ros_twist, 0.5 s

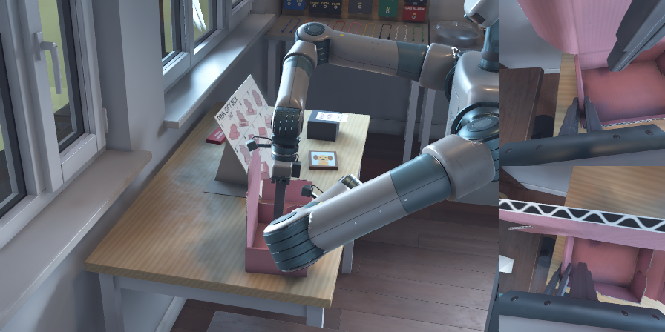R 528 56 130, 4 14 -99, 10 -99 -14, 0. L 486 116 38, 54 5 -84, 9 -100 0, 14. Base. Camera 285 1499 1000, 19 -88 -44, -98 -22 0

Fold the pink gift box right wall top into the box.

right_twist: {linear: {x: 0.002, y: -0.279, z: 0.036}, angular: {x: 0.00, y: -0.23, z: 0.00}}
right_gripper: {position: 0.002}
left_twist: {linear: {x: 0.000, y: -0.001, z: 0.000}, angular: {x: 0.00, y: 0.00, z: 0.00}}
left_gripper: {position: 0.014}
cmd_vel: {linear: {x: -0.001, y: 0.000}, angular: {z: 0.000}}
